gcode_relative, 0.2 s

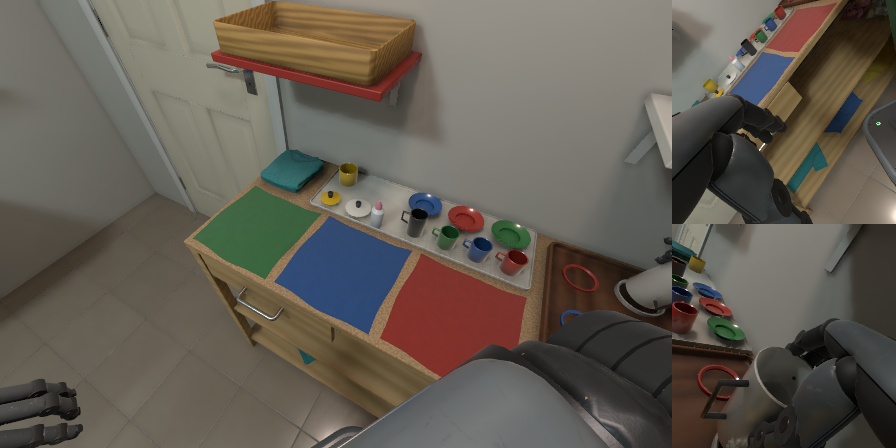R 64 -768 114, 41 9 -91, 91 -14 40, 66, tips 22 5 124, 28 90 124, 6 84 124, -19 118 117. L 312 280 183, 1 0 -100, -17 99 0, 96, tips 17 13 122, 29 -106 123, 6 -107 125, -18 -107 121. Base. Head -28 48. Camera 120 -38 602, 59 -31 -74, -47 -88 0

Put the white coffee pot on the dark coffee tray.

T1 G91 G1 X-0.2 Y-4.3 Z-2.8 A0.4 B1.1 C0.1 S50.9
